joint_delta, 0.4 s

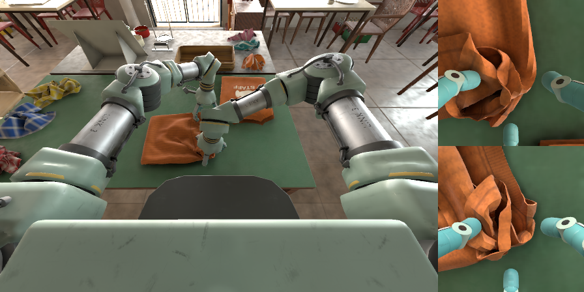R joints 89 9 -111 114 -133 78 43, 396 44 846, 13 14 -98, -68 -70 -19, 71, tips 0 -43 147, 38 22 147, -38 22 147. L joints 85 1 -108 44 -115 100 32, 613 76 845, -7 16 -98, 94 34 -1, 73, tips 0 45 147, 39 -22 147, -38 -22 146. Torso joints 365. Base. Head 0 58. Camera 96 0 1385, 53 0 -85, 0 -100 0

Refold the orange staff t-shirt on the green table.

R476497486484477488504501t500500500i500500500m500500500 L479491500473499483495501t500500500i500500500m500500500 B500500500 E499499
